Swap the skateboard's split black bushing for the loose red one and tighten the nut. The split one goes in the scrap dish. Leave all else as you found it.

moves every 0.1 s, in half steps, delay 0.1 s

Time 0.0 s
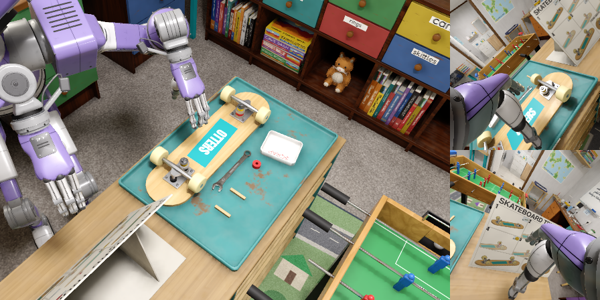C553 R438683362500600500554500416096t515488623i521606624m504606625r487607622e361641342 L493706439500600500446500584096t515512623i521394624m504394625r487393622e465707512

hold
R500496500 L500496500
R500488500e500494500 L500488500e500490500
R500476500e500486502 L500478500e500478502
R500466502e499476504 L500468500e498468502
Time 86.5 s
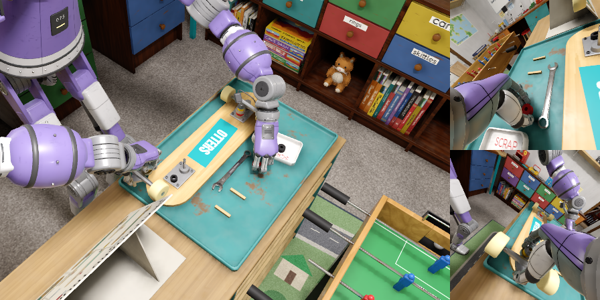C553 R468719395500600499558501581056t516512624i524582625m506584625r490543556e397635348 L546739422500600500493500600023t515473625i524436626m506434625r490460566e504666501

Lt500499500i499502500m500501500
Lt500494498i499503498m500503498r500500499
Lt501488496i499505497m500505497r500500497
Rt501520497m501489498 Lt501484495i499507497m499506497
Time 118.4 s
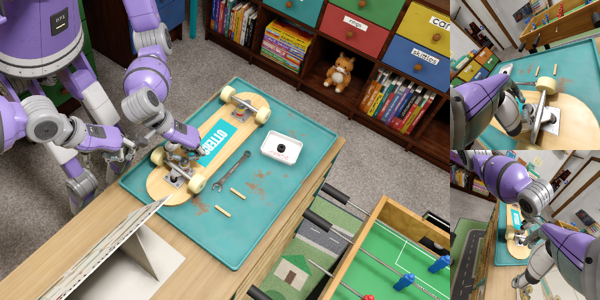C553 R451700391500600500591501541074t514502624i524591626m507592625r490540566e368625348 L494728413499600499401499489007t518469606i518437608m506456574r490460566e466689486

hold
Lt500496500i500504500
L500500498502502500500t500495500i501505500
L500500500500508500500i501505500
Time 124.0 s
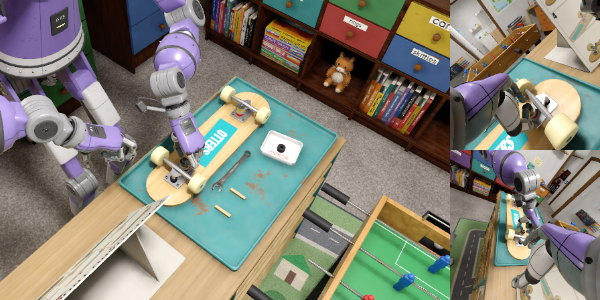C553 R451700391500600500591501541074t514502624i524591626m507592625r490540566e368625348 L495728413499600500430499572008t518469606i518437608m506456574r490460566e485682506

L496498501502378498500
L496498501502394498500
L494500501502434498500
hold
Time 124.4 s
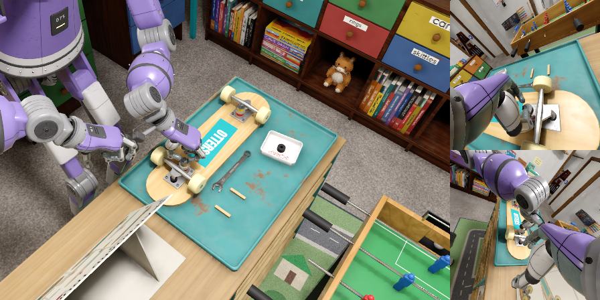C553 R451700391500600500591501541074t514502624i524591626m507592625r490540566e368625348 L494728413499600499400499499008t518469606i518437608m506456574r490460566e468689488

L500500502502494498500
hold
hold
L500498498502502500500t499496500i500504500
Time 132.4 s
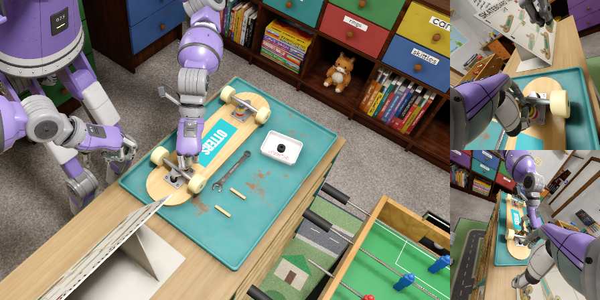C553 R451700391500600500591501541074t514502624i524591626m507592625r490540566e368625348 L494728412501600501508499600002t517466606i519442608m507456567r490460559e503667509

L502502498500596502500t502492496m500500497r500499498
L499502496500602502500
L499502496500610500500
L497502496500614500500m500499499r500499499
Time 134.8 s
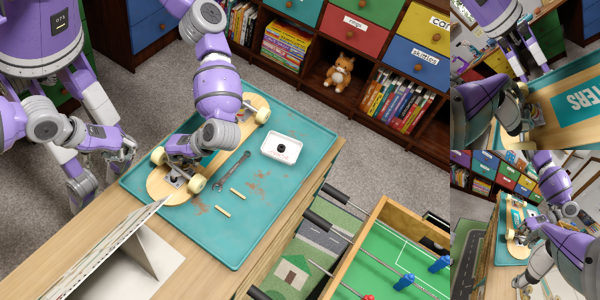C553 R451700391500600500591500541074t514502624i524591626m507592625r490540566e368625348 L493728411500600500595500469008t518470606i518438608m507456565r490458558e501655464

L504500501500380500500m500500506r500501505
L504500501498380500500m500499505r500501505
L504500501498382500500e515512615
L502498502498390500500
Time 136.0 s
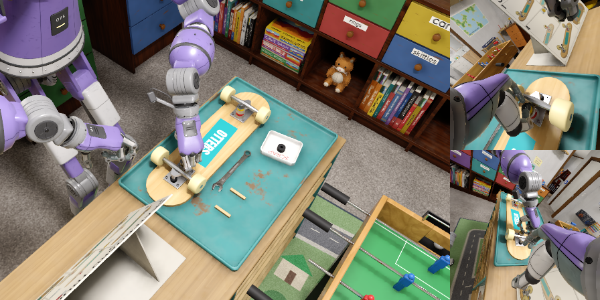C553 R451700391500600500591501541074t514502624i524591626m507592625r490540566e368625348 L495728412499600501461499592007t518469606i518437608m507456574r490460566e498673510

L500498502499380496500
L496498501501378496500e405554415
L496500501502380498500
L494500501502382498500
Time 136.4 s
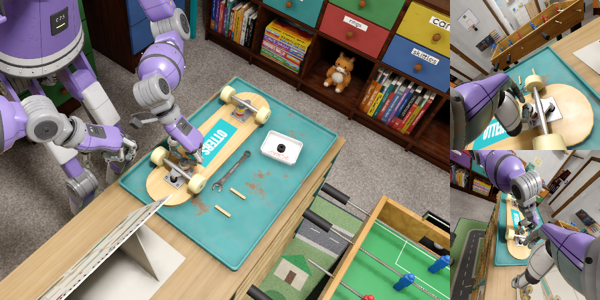C553 R451700391499600500591501541074t514502624i524591626m507592625r490540566e368625348 L495728413499600499405499532007t518469606i518437608m507456574r490460566e478686500

L494500503504424497500e451506428
L496498501504466497500
hold
hold
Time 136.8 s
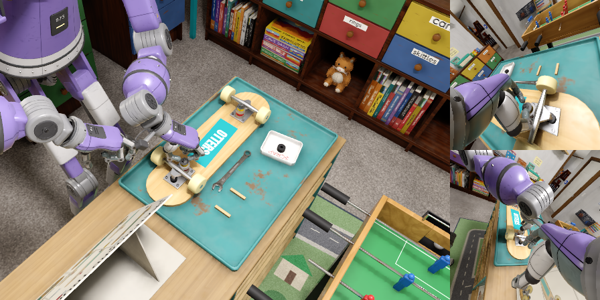C553 R451700391500600500591501541074t514502624i524591626m507592625r490540566e368625348 L494728413500600500401500487007t518469606i518437608m507456574r490460566e467689485

L500500500500502500500t500498500i500503500
L500500500500504500500t499495500i500505500
L500500500500508500500t500495500i501505500
L500500500500514500500t500497500i501506500
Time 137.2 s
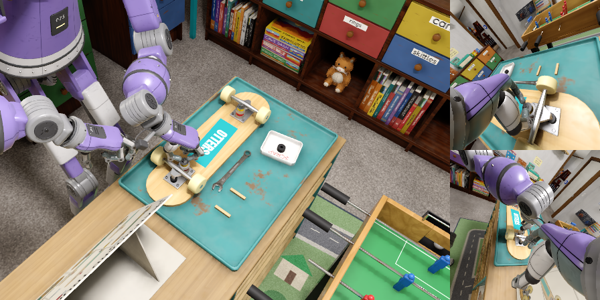C553 R451700391500600500591501541074t514502624i524591626m507592625r490540566e368625348 L494728413500600500401500489003t517466606i518440608m507456574r490460566e467689485

L500500500500532500500i500500499
L502500498500552500500t500502499i500502498
L502502498500580500500t500498498i501505497m500500498r500500498e557486568
L504502497500604500500t501495496i502508496m500500497r500500497
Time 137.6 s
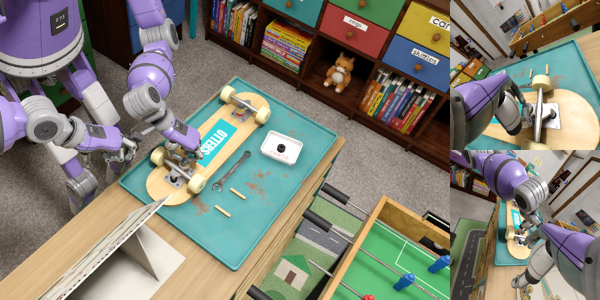C553 R451701391500600500591500541074t514502624i524591626m507591625r490540566e368625348 L494728413500600500401500517002t518466606i518441608m507456574r490460566e471689491

L502502500500614500500m500500497
L500500500500618500500t501492497i501508497m500500497r500500497e592442573
L500500498498620502500m500500497r500500497
L500502498500620502500m500500497
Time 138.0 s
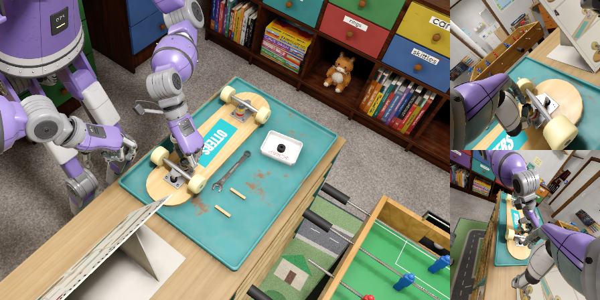C553 R451700391500600500591500541074t514502624i524591626m507592625r490540566e368625348 L495728412501600501444500583002t518466606i519442608m507456570r490460562e487681506

L500502498500612502500t501492496m500500497r500500497
L500502498500604502500
L502502498500596502500m500500497r500499497
L502502498500594502500e547444451
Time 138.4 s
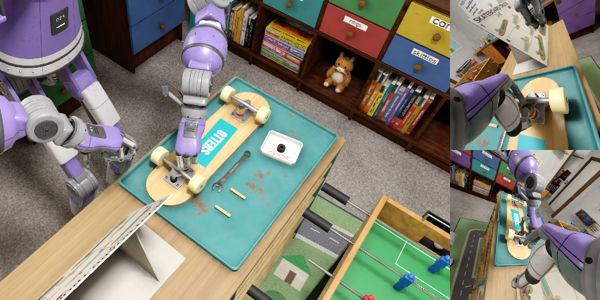C553 R451701391500600500591501541074t514502624i524591626m507592625r490540566e368625348 L494728412501600501517499599002t517466607i519443608m507456567r490459559e504666508

L502502498500594502500t501492496m500500497r500499498
L501502496500598502500
L499502496500606502500
L499502496500614500500m500499499r499499499
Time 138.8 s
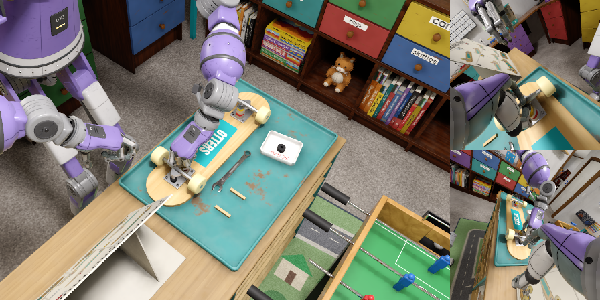C553 R451700391500600500591501541074t514502624i524591626m507592625r490540566e368625348 L494728412500600500575499566002t518466607i519443608m507456563r490458557e510658497

L497502496500618500500
L497502496500620500500e469478375
L496502499502620502500
L496502499502618500500
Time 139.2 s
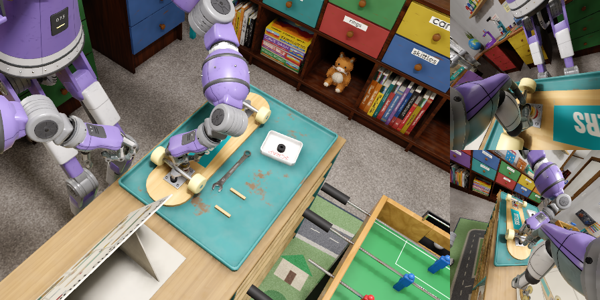C553 R451700391500600500591501541074t514502624i524591626m507592625r490540566e368625348 L494728412500600499599500490002t519466607i519443608m507455563r489457556e506656475

L496502499502620500500
L496502499502620500500
L496500499502614498500e465480442
L498500498502578498500
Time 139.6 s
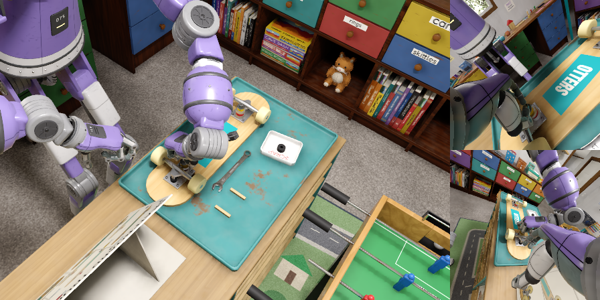C553 R451700391499600500591501541074t514502624i524591626m507592625r490540566e368625348 L493728412499600500559500419002t519466606i519443608m507455563r489457556e497652456

L498500498502532500500
hold
hold
L497500496500496500500t499494497i501506497
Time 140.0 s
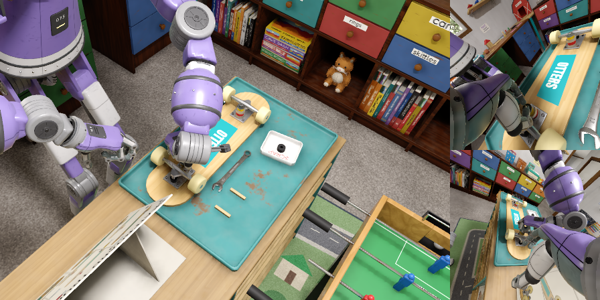C553 R451700391500600500591501541074t514502624i524591626m507592625r490540566e368625348 L493728412500600500538500408002t519466607i519443608m507455563r489457556e495650453

L497500496500490500500t499497499i500502499
L497500494500472500500t500501500i500499500
L497500494500448498500t500502500
L499502496500420498500t500503500i500498500
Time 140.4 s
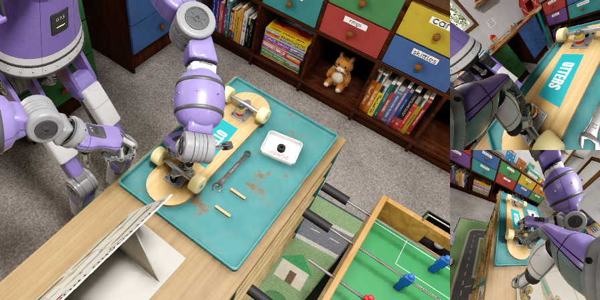C553 R451700391500600500591501541074t514502624i524591626m507592625r490540566e368625348 L493728412500600500550500413003t519466606i518442608m507455563r489457556e495651453

L502502498500396500500t501503500i500498500
L504502499500384502500t500503500i499497500e546516578
L504500499500382500500t500501500i500496500m500501504r500501503
L504500499500380500500t499500500i500497500m500502507r500501505
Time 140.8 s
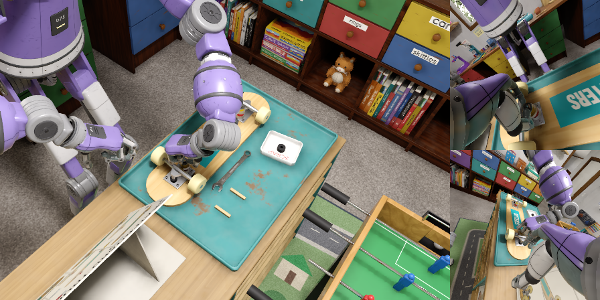C553 R451701391500600500591500541074t514502624i524591626m507592625r490540566e368625348 L493729411500600500595500469008t519470606i518439608m507455563r489457556e501654463

L504498499498380500500m500502507r500500506e536518620
L504500501498380500500m500500506r501501506
L502500502498382500500t499500500m499499505r501501505
L501500504498386502500
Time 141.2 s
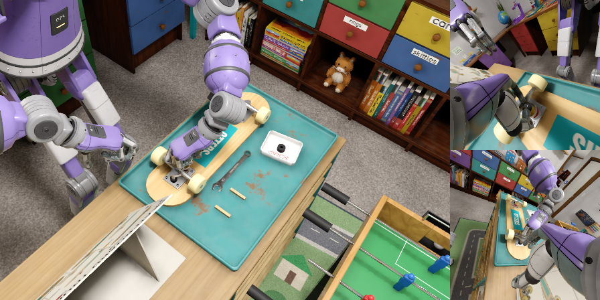C553 R451700391500600500591500541074t514502624i524591626m507592625r490540566e368625348 L494729411501600501587498550008t518469606i518437608m507457571r490459563e509657486

L500498502496392503500i499500500r500501502e495518590
L498500502496400501500m500500501e479534574
L498500502498406500500
L500500502500404498500
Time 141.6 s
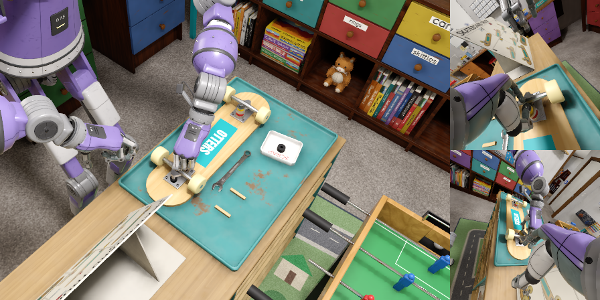C553 R451701391500600500591501541074t514502624i524591626m507592625r490540566e368625348 L495729412500600501531499595008t518469606i518436608m506457574r490460566e508661504

L500500502500396498500
L500500502498388498500
L498498502498380498500
L498498502499378496500
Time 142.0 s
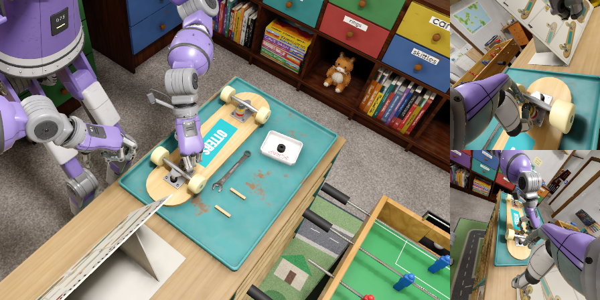C553 R451700391500600500591501541074t514502624i524591626m507592625r490540566e368625348 L495729412498600500458499591008t518469606i518436608m506457574r490460566e497673510

L498500502501378496500
L498500502502378498500e404550413
L496500501502380498500
L496498501502392498500
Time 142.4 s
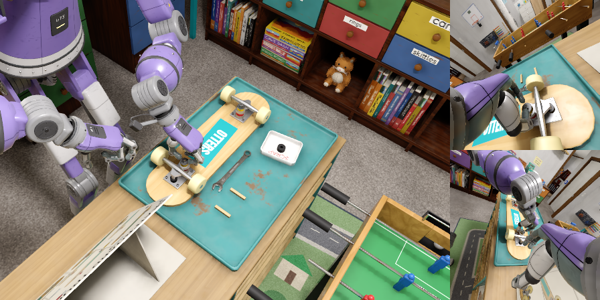C553 R451700391500600500591501541074t514502624i524591626m507592625r490540566e368625348 L495728413499600499404499527008t518469606i518436608m506457574r490460566e477687498

L494500501504432497500
hold
L500500502502496498500
hold
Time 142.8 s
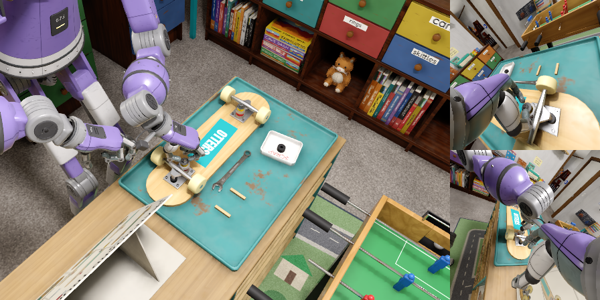C553 R451700391500600500591501541074t514502624i524591626m507592625r490540566e368625348 L494729413500600500401500488008t518469606i518436608m506457574r490460566e466689485

Lt500497500i501504500
Lt500495500i501506500
L498500500500502500500
L500500500500508500500i500506499
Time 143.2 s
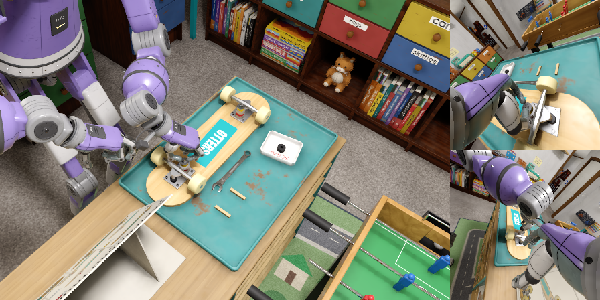C553 R451700391500600500591501541074t514502624i524591626m507592625r490540566e368625348 L494729413500600500401500488002t518466606i518440608m506457574r490460566e466689485

L500500500500516500500i500501499e516498514
L500500500500534500500t500503500i500502499
L500500500500556500500t501495496i502509495m500500498r500500498
L502502498500584500500t501488492i503515491m500500497r500500497e559484570
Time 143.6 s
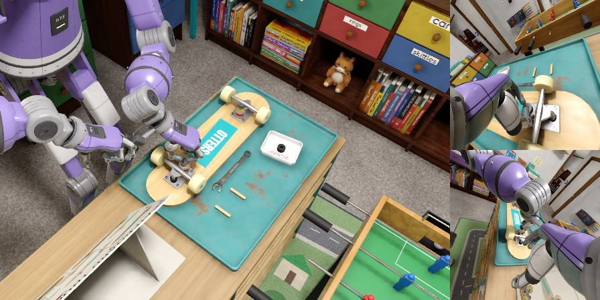C553 R451701391500600500591501541074t514502624i524591626m507591625r490540566e368625348 L494728413500600500400500505002t518466606i518441608m506457574r490460566e469689489

L502502498500604500500t502483490i504518488m500500497r500500497
L502502498500616500500m500500497r500500497
L499502496500618500500t503482490i504519488m500500497r500500497e593442569
L499502496500620500500i504519488m500500497r500500497
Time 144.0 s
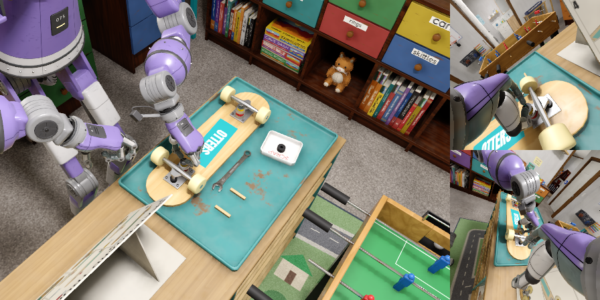C553 R451700391500600500591500541074t514502624i524591626m507592625r490540566e368625348 L495728412500600500429500571001t517466606i518442608m506457570r490460562e483684503

L499502496500616502500m500500497r500500497
L500502498500608502500t503481489m500500497r500499497
L500502498500602502500
L500504498500596502500m500500497r500499498
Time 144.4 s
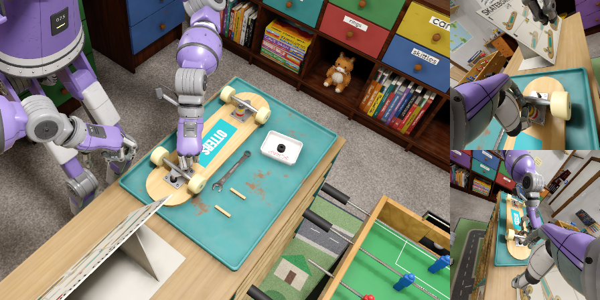C553 R451701391500600500591501541074t514502624i524591626m507592625r490540566e368625348 L495728412501600500502500600001t517466606i518442609m506456566r490459558e501669509

L500504498500596502500e543446447
L500504498500596502500
L499502496500602502500m500499499r500499499
L497502496500610502500
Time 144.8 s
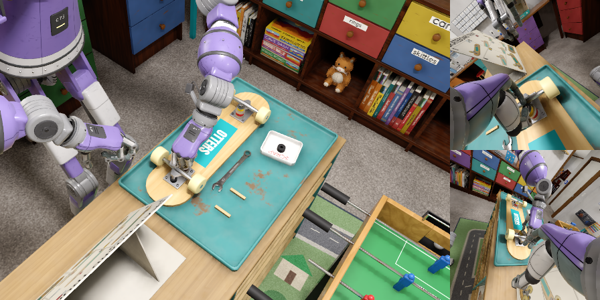C553 R451700391500600500591501541074t514502624i524591626m507592625r490540566e368625348 L494728412500600500564500577001t518466606i518442609m506456564r490459557e510658500

L497502496500616500500
L497502496500618500500
L496502499502618500500e467478375
L496502499502618500500
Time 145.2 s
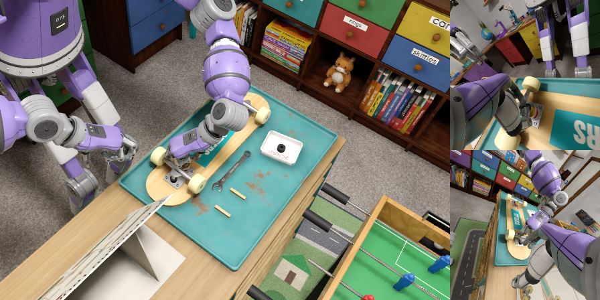C553 R451700391500600500591501541074t514502624i524591626m507592625r490540566e368625348 L494728411500600499600500506002t518466606i518443609m506456563r490458556e507657480

L496502499502620500500e453472386
L496502501502612500500
L498502498502568498500
L498502498502528498500
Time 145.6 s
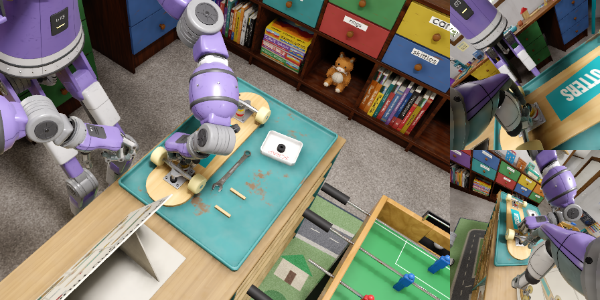C553 R451701391499600500591501541074t514502624i524591626m507592625r490540566e368625348 L493728412499600499576500434002t519466607i518443609m506456563r490458556e500652459

hold
hold
Rt501503500i500497500m500497500 L498502498502500500500t501486492i503514491r500499500
Rt501504500i500496500m500495500 Lt500496498i501504498r500499500
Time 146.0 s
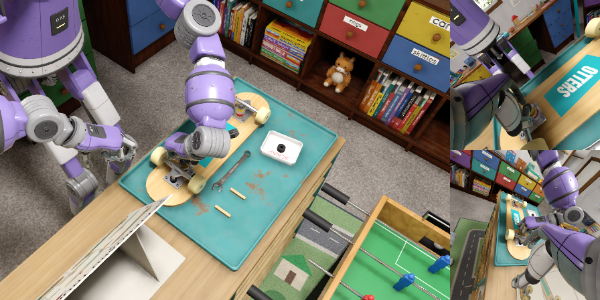C553 R451700391500600500591501541074t514502624i524591626m507592625r490540566e368625348 L493728412500600499572500431002t519466607i518443609m506456563r490458556e498651457

Rt500504500i500496500 Lt500501500i500499500r500501500
Rt500504500i500496500m500495500 Lt500502500r500501500
Rt500504500i500495500m500495500 Lt500503500i500498500
Rt500504500m500495500 Lt500503500i499497500
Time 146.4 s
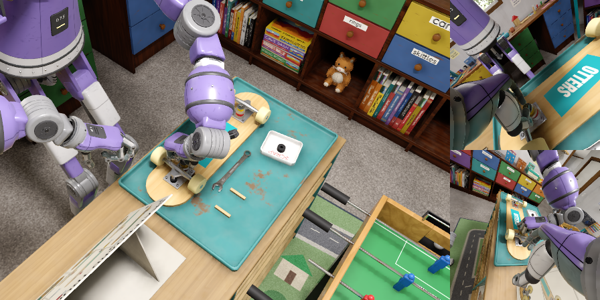C553 R451700391500600500591501541063t515507624i524586626m507586625r490540566e368625348 L493729412500600500572500431003t519467606i518442608m506456563r490458556e498652457

Rt500504500i500495500m500495500 Lt500505501i499493500m500501502r500500502
Rt500504500i500495500m500495500 Lt499502500m500501506r500501505
Rt500504500i500495500m500495500 Lr500501506
Rt500504500i500495500m500495500 Li500499499m500500506r500501506
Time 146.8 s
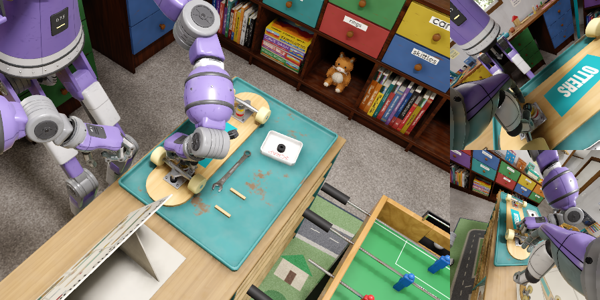C553 R451700391500600500591501541052t515512624i524579626m507579625r490540566e368625348 L493729412500600500572500431010t518471607i517435608m506457567r490459559e498652456

Rt500504500i500495500m500495500 Lm500500505r500501505
Rt500504500i500495500m500495500 Lm500500504
Rt500504500i500494500m500495500 Lr500500502
Rt500504500i500494500m500495500 Lm500500502
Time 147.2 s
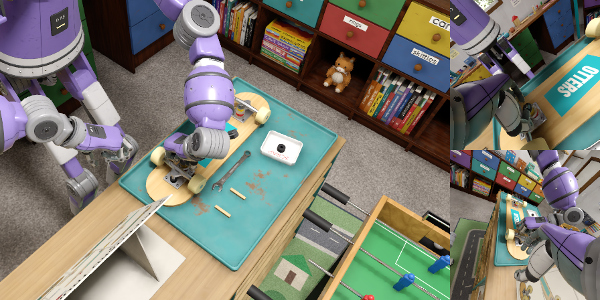C553 R451700391500600500591501541042t515516624i524573626m507573625r490540566e368625348 L493729412500600500572500431010t518471606i518435607m506457573r490460565e498652456

Rt500505500i500494500m500495500
Rt500505500i500494500m500495500
Rt500505500i500494500m500495500
Rt500505500i500494500m500495500
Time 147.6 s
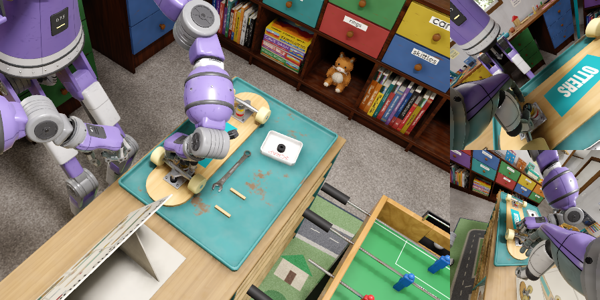C553 R451700391500600500591501541029t515522625i524566626m507567625r490540566e368625348 L493729412500600500572500431010t518471606i518435607m506457574r490460566e498652456

Rt500505500i500494500m500495500
Rt500505500i500494500m500495500
Rt500505500i500494500m500495500
Rt500505500i500494500m500495500
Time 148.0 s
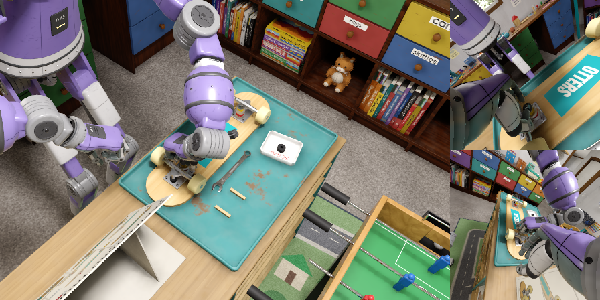C553 R451700391500600500591501541017t515528625i524558626m507560625r490540566e368625348 L493729412500600500572500431010t518471606i518435607m506457574r490460566e498652456

Rt500505500i500494500m500495500
Rt500506500i500495500m500495500
Rt500506500m500494500
Rt500506500
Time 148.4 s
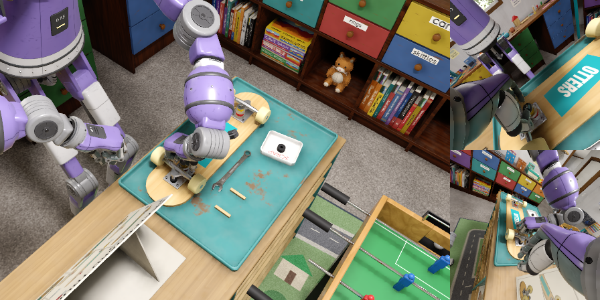C553 R451700391500600500591501541004t515534625i524552626m507554626r490540566e368625348 L493729412500600500572500431010t518471606i518435607m506457574r490460566e498652456

Rt500506500 L500496500
Rt500506500 L500480500
Rt500502499i499499499m500499499 L504462501500492500500
Rt500508497i499496498m499496498r500500499 L513458506500466500500
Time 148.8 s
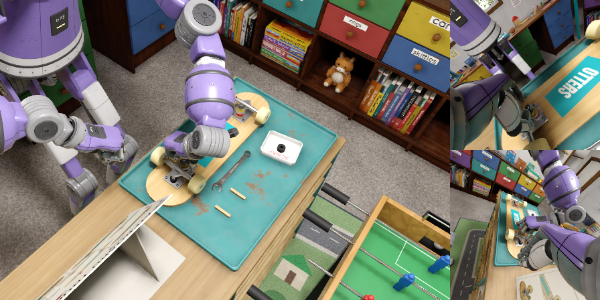C553 R451700391500600500591501541000t515540625i524551626m507551626r490540566e368625348 L493726411500600500572500431010t518471606i518435607m506457574r490460566e498651457

Rt501517492i497491496m499491495r500501498 L524462515500436500500e550486563
Rt501513495i498494497m499494497r500500497 L535472521500408500500e556492591
Rt500503499i500498499m500499499r500500497 L540478522500394500500e553500609
Rm499499500r500500497 L540484522498388502500e543506623
